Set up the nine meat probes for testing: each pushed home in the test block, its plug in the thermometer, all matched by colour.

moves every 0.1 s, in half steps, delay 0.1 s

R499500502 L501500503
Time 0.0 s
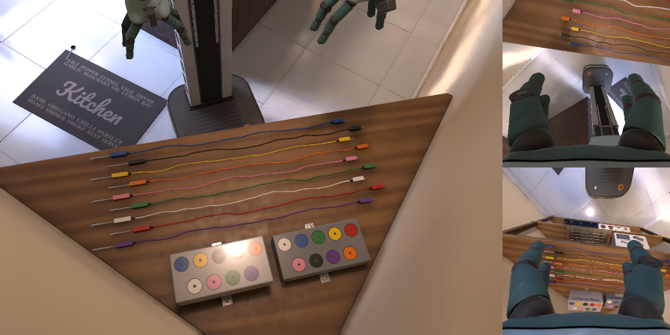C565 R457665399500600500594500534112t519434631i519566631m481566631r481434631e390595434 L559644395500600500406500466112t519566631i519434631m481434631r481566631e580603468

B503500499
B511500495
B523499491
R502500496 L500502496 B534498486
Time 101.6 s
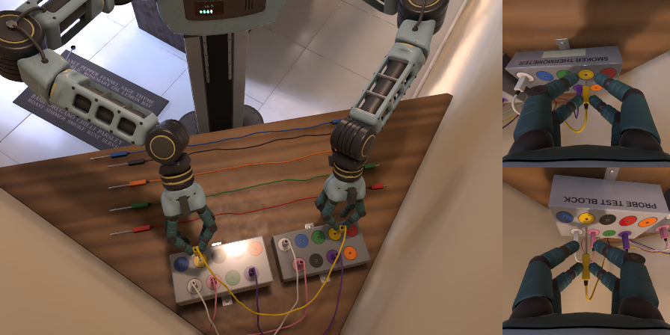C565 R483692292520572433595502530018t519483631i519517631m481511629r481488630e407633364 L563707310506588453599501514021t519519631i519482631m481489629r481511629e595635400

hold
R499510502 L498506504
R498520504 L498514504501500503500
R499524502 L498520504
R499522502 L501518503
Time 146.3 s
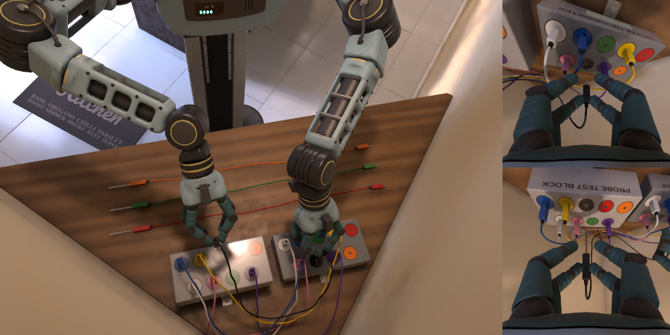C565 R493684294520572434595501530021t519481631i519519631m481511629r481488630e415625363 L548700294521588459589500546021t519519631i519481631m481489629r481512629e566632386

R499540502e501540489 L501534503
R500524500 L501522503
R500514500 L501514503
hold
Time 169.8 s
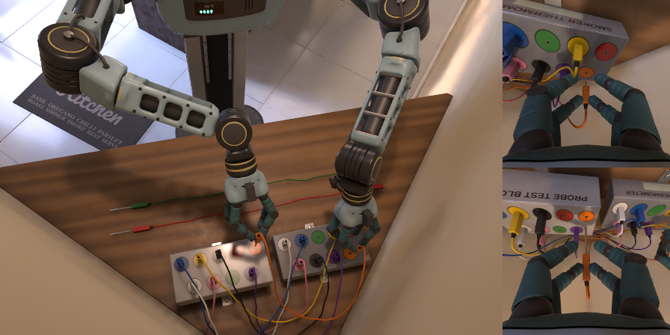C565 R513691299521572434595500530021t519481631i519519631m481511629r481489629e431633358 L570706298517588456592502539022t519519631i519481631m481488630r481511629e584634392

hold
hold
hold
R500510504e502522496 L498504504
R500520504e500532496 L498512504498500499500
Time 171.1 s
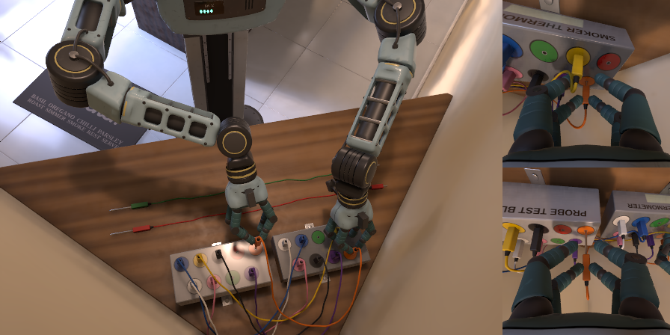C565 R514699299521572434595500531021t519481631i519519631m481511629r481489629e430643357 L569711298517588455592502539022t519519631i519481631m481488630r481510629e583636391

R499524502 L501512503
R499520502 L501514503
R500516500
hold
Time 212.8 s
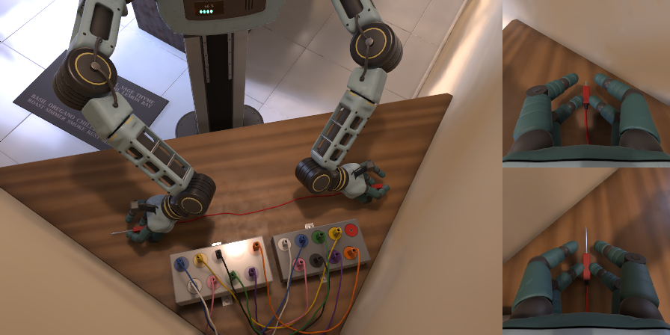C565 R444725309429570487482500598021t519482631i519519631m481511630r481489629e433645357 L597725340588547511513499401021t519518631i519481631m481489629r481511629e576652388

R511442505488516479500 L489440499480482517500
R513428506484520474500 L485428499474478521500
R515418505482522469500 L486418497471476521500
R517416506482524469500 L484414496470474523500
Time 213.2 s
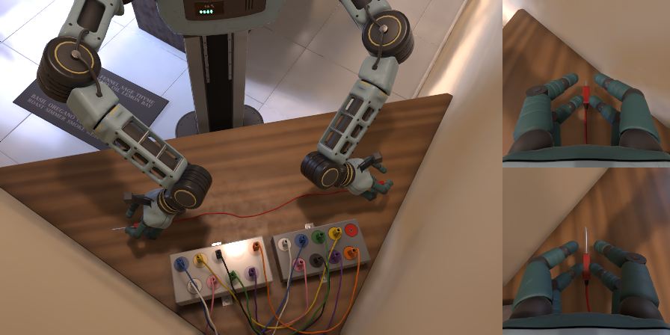C565 R446716309437577487491509599021t519482631i519519631m481511630r481489629e427640357 L595715339581556514523490403021t519518631i519481631m481489629r481511629e580646389

R520416505483526467500 L486414497470472523500
R521418506481526466500 L487418496470472525500
R525422504481526466500 L493428496470472525500
R530428504481526466500 L498436495470472525500
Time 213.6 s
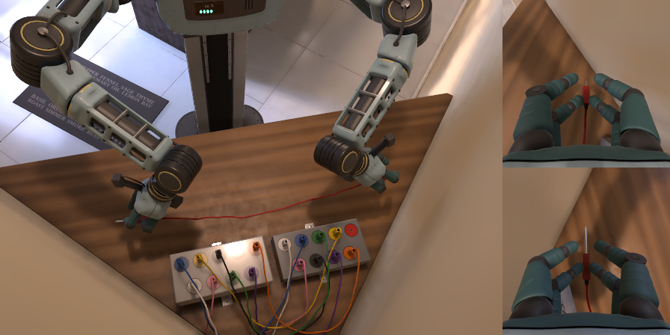C565 R450702310452586486508520598021t519482631i519519631m481511630r481489629e419632360 L592702338570570515540478411021t519518631i519481631m481489629r481511629e586637393

R534434504483526467500 L503444495470472523500
R537436503481524466500 L505448494470472523500
R537438503481524466500e479476514 L507452495470472525500
R539438502481524466500 L507452495470472525500
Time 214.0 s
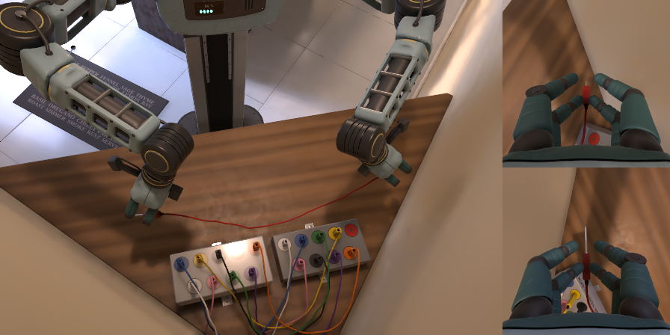C565 R456691309467593482527528592021t519482631i519519631m481511630r481489629e413628363 L592692337557581512558470424021t519518631i519481631m481489629r481511629e592632398

R539440502482526464500 L507452495470474525500
R541440503482526464500 L505452494469474522500
R539440502481526466500 L505454494469474522500
R539440502481524466500 L504454493468472524500
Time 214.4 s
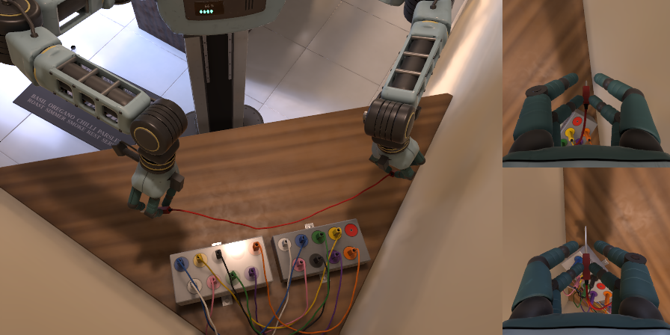C565 R464681309483595475547530583021t519482631i519519631m481511630r481489629e409624365 L593685335543590504573468440021t519518631i519481631m481489629r481511629e597630403

R540440500481524466500 L504454493470472525500
R542442501481524466500 L502456492470472525500
R542446496481524466500 L499458488470474523500
R539454493482522469500 L499464484471476521500
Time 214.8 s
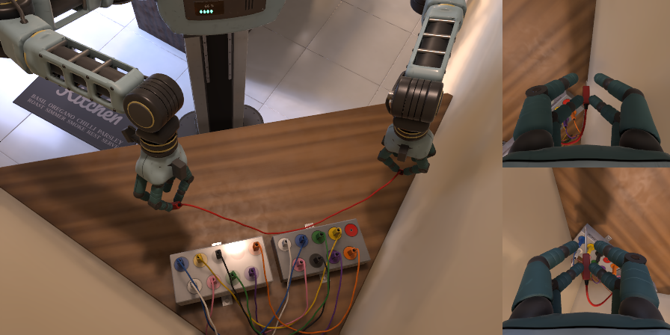C565 R471671309498594466564528572021t519482631i519519631m481511630r481489629e407622367 L593677333530595493586470459021t519518631i519481631m481489629r481511629e602628409

R526468493488516479500 L497474487481484515500
hold
hold
hold
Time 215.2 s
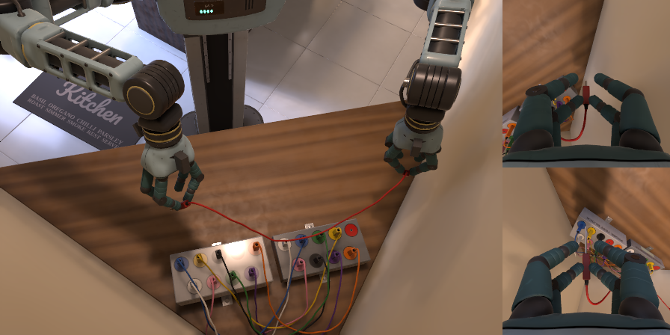C565 R476666307505591460573524564021t519482631i519519631m481511630r481489629e406621368 L593673331522596486592474470021t519518631i519481631m481489629r481511629e604628412

hold
hold
hold
hold
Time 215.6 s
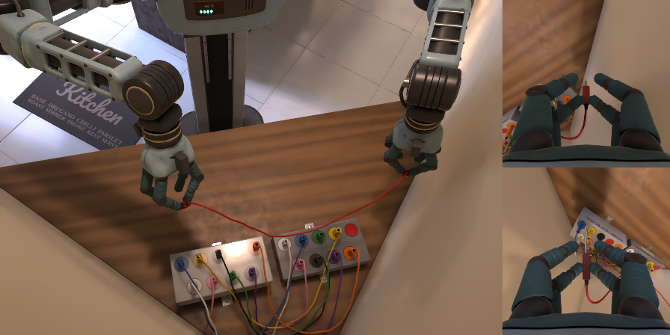C565 R476666307505591460573524564021t519482631i519519631m481511630r481489629e406621368 L593673331523596486592474470021t519518631i519481631m481489629r481511629e604628412

hold
R510496485496504491500 L490496484493494505500e491494491
R521492468490510484500 L480494463486486511500
R530494448487516478500 L468496439479482516500
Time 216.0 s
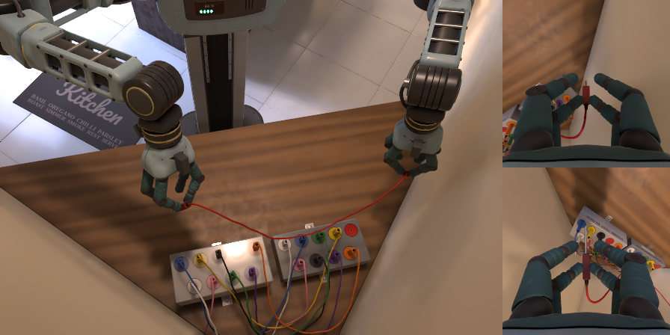C565 R477665306507591459574523563021t519482631i519519631m481511630r481489629e406621368 L592673329521596484593475472021t519518631i519481631m481489629r481511629e604628411

R535498435486518475500 L459500421475480519500
R538502420485520472500 L451502406472478520500
R543504410482522469500e542516479 L445504396471476521500
R546506404480524468500e549518478 L440504392470474523500
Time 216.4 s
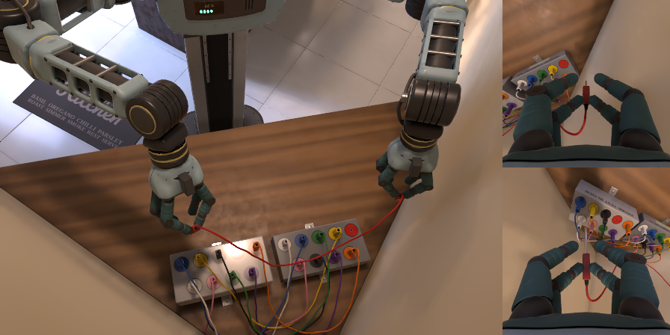C565 R483665294515586451583516553021t519482631i519519631m481511630r481489629e411623365 L585673315514596474598482487021t519518631i519481631m481489629r481511629e599628405

R550506404480524468500e559522476 L441506390470474523500
R565510414481522470500e573528474 L441508394471476521500
R582510429482518473500e586528476 L444518402473480518500
R597512459486514479500e591518483 L456544431480484513500
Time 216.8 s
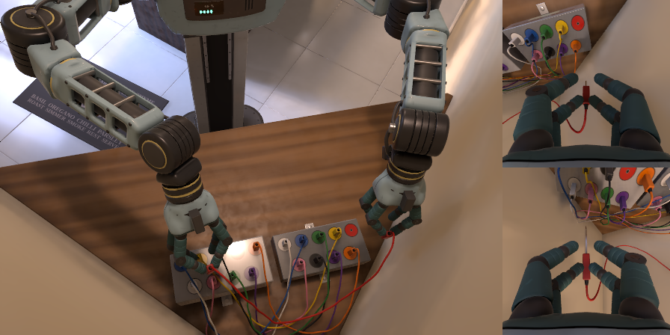C565 R492667278522577440591506540021t519482631i519519631m481511630r481489629e420626361 L575674296506592461600495503021t519518631i519481631m481489629r481511629e587631395

R597508495491510487500e581510491 L472566466485490508500
R566502547495508493500 L491562527491492504500
R529494590496506498500 L504540582495494502500
R493490617496506498500 L511514622497492501500
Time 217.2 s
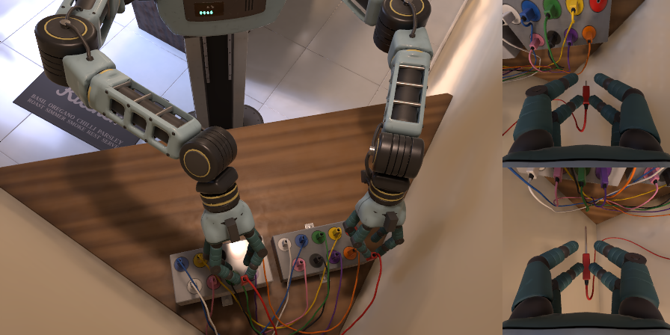C565 R506668277523573435594501534021t519482631i519519631m481511630r481489629e432628359 L571684291505589454600500510021t519518631i519481631m481489629r481511629e583636391

R477496623498506499500 L508504631500494500500
R476530597500506500500 L507528606502494501500
R483566565 L506558568
R493590528e495526493 L507582530
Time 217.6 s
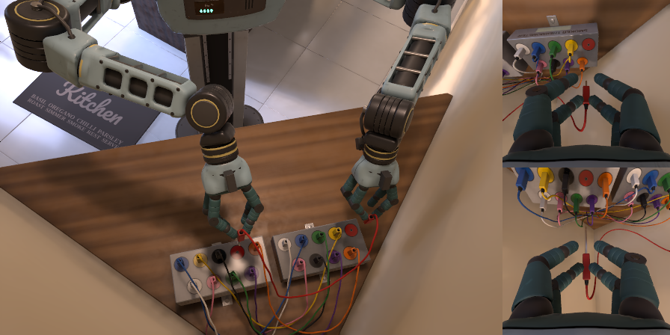C565 R504669296521571433595501531021t519482631i519519631m481511630r481489629e422624361 L572687311506588453599500514021t519518631i519481631m481489629r481511629e600635405

R499594506e504530491 L504586509
R499582497e509528491 L502574501
R497568501 L500562500
R496550503 L499544502
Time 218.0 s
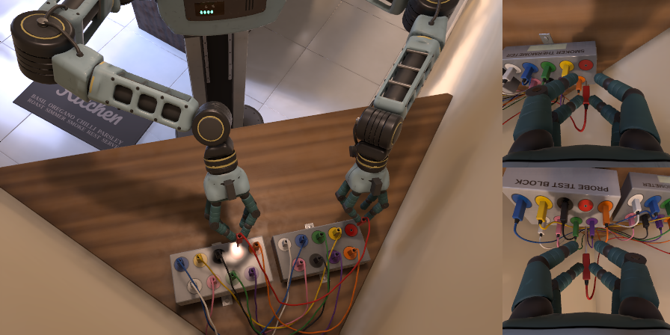C565 R504685297521572434595501530021t519482631i519519631m481511630r481489629e422628360 L573701313506589454599500514021t519518631i519481631m481489629r481511629e603640407

R499536502 L497532501
R500522500 L500520500
R500514500 L500512500
hold
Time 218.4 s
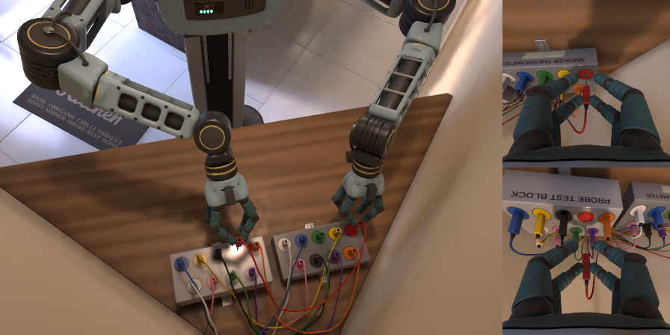C565 R504691297521572434595501530021t519482631i519519631m481511630r481489629e423632359 L573707312506589454599500514021t519518631i519481631m481489629r481511629e602643406

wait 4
R497498501
hold
R496498503
hold
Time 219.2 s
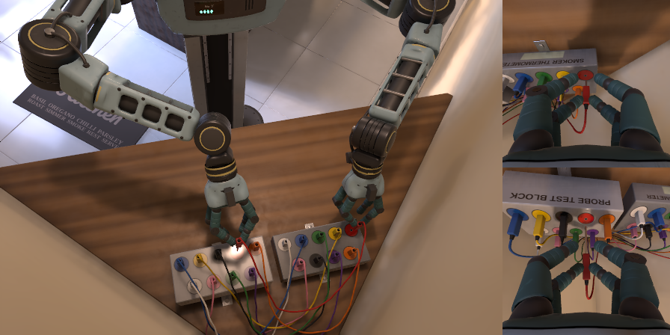C565 R504692296521572434595501530021t519482631i519519631m481511630r481489629e423632359 L574707312506589454599500514021t519518631i519481631m481489629r481511629e602643406

hold
hold
R499510502501500498500 L496506503499500497500e493494492
R497520501500502496500 L495514502e493500492
R497526501e497528496 L495518502
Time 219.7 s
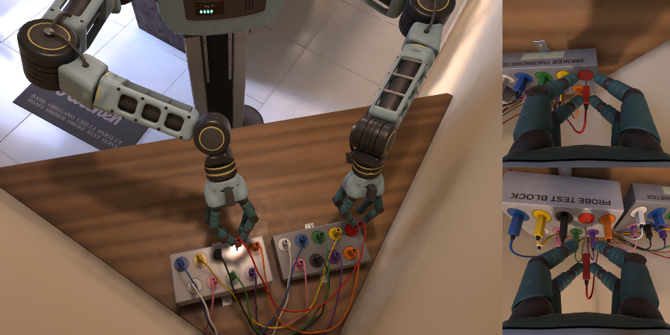C565 R503692297521572434595501530021t519482631i519519631m481511630r481489629e422632359 L574707312506589454599500514021t519518631i519481631m481489629r481511629e602643406

R496522503e496534496 L495516502
R498520504e497532496 L497514501
R498516504e499526497 L499512502
R499512502e501518498 L501510503
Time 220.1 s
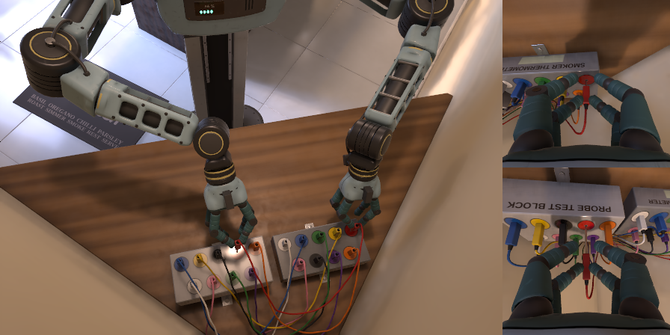C565 R503696296521572434595499530021t519482631i519519631m481511630r481489629e422637359 L573710312507588454599499514021t519518631i519481631m481489629r481511629e601643405

Re501514498 L500508504
hold
L499506502
hold
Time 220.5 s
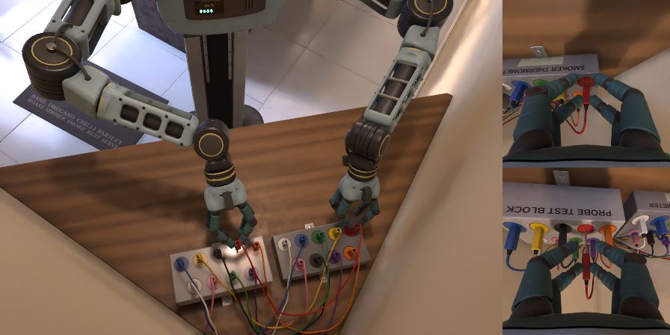C565 R503698297521572434596499530021t519482631i519519631m481511630r481489629e422639358 L573711312507588454599499514021t519518631i519481631m481489629r481511629e601644405

hold
hold
hold
R499508502 L499506502
R499518502e503516499 L499510502
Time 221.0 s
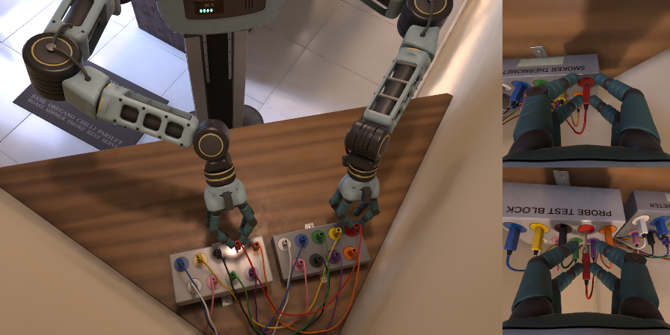C565 R503698297521572433596499530021t519482631i519519631m481511630r481489629e422640358 L573712312507588453599499514021t519518631i519481631m481489629r481511629e601644405

R499526502e501530498 L499512502
R499528502e501534498 L500510500
R497524501
R499522502
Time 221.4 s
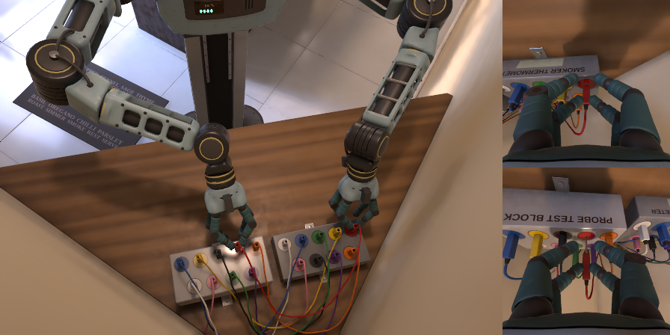C565 R503702297521572433596499530021t519482631i519519631m481511629r481489629e421643358 L573713312507588453599499514021t519518631i519481631m481489629r481511629e601644405

hold
hold
hold
hold
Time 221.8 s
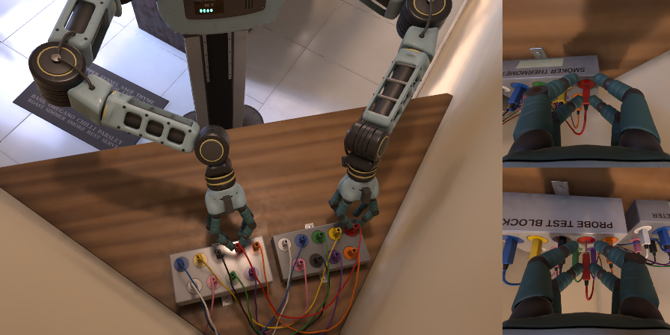C565 R503703297521571433596499530021t519482631i519519631m481511629r481489629e422645358 L573713312507588453599499514021t519518631i519481631m481489629r481511629e601644405

Rm500485493r500515493 L500504500m500516493r500484493
R497502501m500495498r500505498 L500502500m500505498r500495498
R497500501t500499500i500501500m500501500r500499500 L500500500t500501500i500499500m500499500r500501500
Rt500497500i500503500m500503500r500497500 Lt500504500i500496500m500497500r500503500
Rt500499500 L499498502t500503500i500498500m500497500r500503500
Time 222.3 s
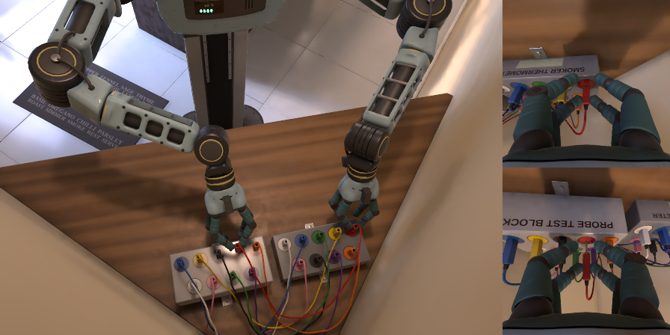C565 R503703297521571433596499530022t519481631i519519631m481513630r481488630e421645358 L573713312507588454599499514022t519519631i519481631m481487630r481513630e601644405

R499496502
R499486502 L498488504m500497500r500503500
R499478502 L499482502m500496501r500504501
R500472500t500499500m500504501r500496501 L500478500m500495501r500505501
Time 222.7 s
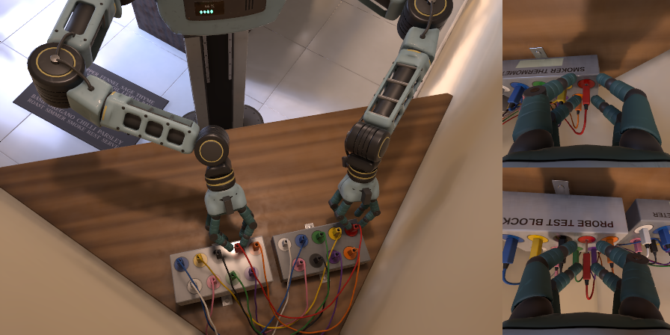C565 R503703296521572433596499530025t519480631i519521631m481515630r481486630e421645358 L573712312507588454599499514026t519522631i519479631m481484630r481516630e601644405

R500472500m500505501r500495501 L500478500r500504501
R501472498502500501500m500505501r500495501 L500484500498500499500m500497501r500503501
R500472500r500496501
R500480500m500502501
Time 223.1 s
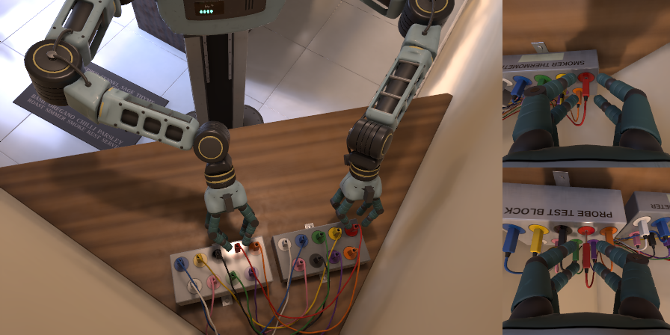C565 R503698296521572434596499530026t519480631i519521631m481519631r481481630e421643358 L573709312507588454599499514027t519522631i519479631m481480631r481520631e601643405

hold
R499496502m500501500
Rr500499500
hold
Rt500504500i500495500m500495500r500505500 Lt500494500i500505500m500505500r500495500
Rr500505500
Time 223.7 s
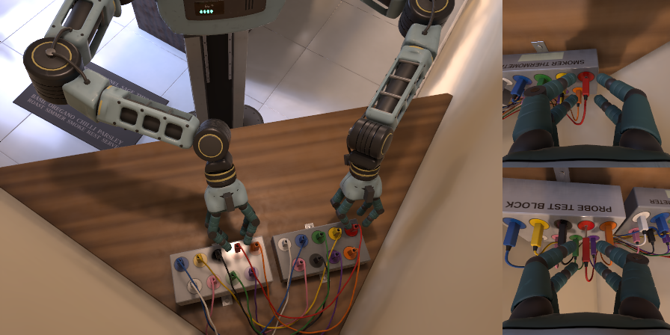C565 R504696296521572434596499530026t519480631i519521631m481521631r481479631e421642358 L573709312507588453599499514027t519522631i519479631m481479631r481520631e601643405

Rt500504500i500495500r500505500 Lt500494500i500505500m500505500r500495500
Rt500504500i500495500m500495500r500505500 Lt500494500i500505500m500505500r500495500
Rt500504500i500495500m500495500r500505500 Lt500494500i500505500m500505500r500495500
Rt500504500i500495500m500495500r500505500 Lt500494500i500505500m500505500r500495500
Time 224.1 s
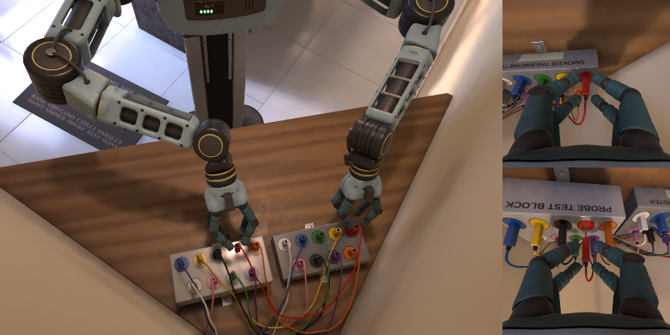C565 R504696296521572434595499530016t519484631i519516631m481515631r481485631e421642358 L573709312507588453599499514014t519514631i519484631m481485631r481515631e601643405

Rt500504500i500495500m500495500r500505500 Lt500494500i500505500m500505500r500495500
Rt500504500i500495500m500495500r500505500 Lt500494500i500505500m500505500r500495500
Rt500504500i500495500m500495500r500505500 Li500505500m500505500r500495500
Rt500504500i500495500m500498500r500501500 Lt500495500i500505500m500501500r500499500
